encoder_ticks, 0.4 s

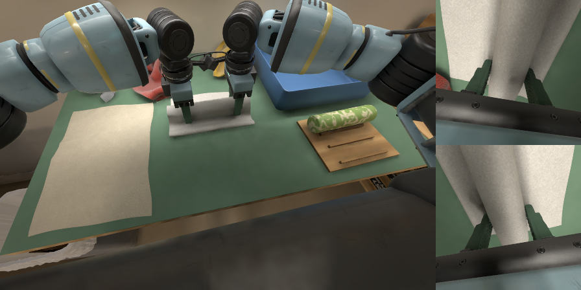R joints 121 30 -86 89 88 -93 -30, 568 -143 28, -1 0 -100, 100 -2 -1, 53. L joints 126 8 -93 74 93 -88 -25, 568 4 28, 0 1 -100, -100 1 0, 52. Torso joints 302. Base. Head -12 58. Camera 214 -14 387, 52 -11 -85, -21 -98 0
3428,2384,1065,3057,3049,994,1706,53,3481,2143,987,2893,3102,1045,1769,52,302,0,0,2048,1911,2707

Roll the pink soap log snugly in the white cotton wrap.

3439,2396,1074,3085,3048,989,1721,50,3493,2151,995,2918,3101,1040,1785,50,302,0,0,2048,1911,2706
